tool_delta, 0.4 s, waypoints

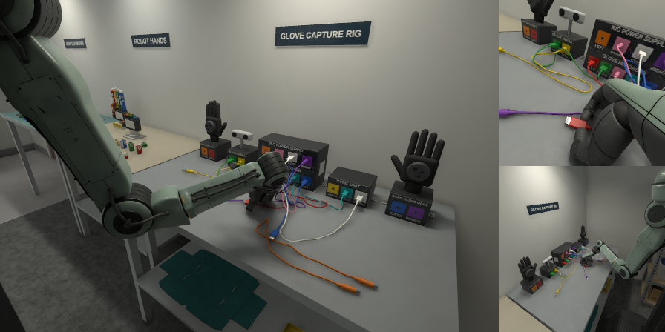R 14 469 740, -32 93 14, 38 -1 93, 3, tips 22 38 128, 25 69 130, 8 52 87, -13 48 77. Base. Camera 467, 0 40 92, 100 -1 0

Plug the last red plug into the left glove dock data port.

R500500500500500500497t501505499i501493497m500500494r500501495 B500500500
